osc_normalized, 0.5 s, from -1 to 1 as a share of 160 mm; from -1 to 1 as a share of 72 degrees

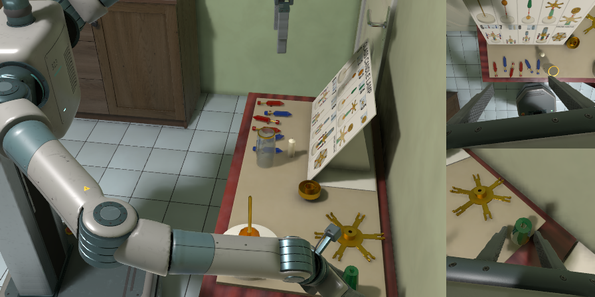R 833 -477 33, 55 32 -77, 50 -86 0, 62. L 706 119 342, 0 0 -100, 0 -100 0, 128. Camera 592 -1168 988, -3 78 -63, 100 2 -2

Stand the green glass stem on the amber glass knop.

[0.000, 0.003, -0.005, 0.003, 0.001, 0.000, 0.19, 0.000, 0.001, 0.000, 0.000, 0.000, 0.000, -1.00]
